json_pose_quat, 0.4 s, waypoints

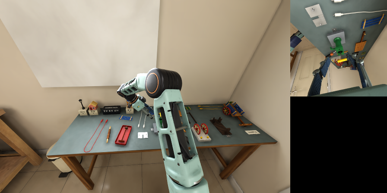R 543 -38 180, -8 -68 -73, 99 -12 1, 70. Base. Camera 9 119 667, 84 -16 -51, -18 -98 0
{"arm": {"position": [0.543, -0.038, 0.180], "rotation": [0.245, 0.697, 0.617, -0.272], "gripper": 0.070}, "base": [0.000, 0.000, 0.000]}

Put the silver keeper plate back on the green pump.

{"arm": {"position": [0.523, 0.027, 0.127], "rotation": [0.098, 0.741, 0.656, -0.106]}}
